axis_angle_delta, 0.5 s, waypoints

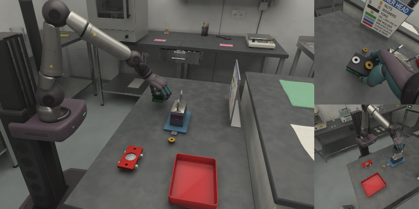R 532 195 62, 2 25 -97, 99 -10 -1, 50, tips 16 15 125, 20 80 125, 4 80 125, -13 79 122, -28 78 109. Base. Camera 647 -813 573, -11 87 -49, 99 13 1

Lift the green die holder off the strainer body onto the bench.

position: 0.0 -0.1 -1.2; rotation: 0.06 -0.92 -0.39 0.2; gripper: 3.5; thumb: 0.0 3.9 -1.2; index: 0.1 -2.1 -0.4; middle: 0.1 -1.0 -0.2; ring: 0.1 -0.6 -0.1; little: -0.1 -0.1 0.0
base: 0.0 0.0 0.0
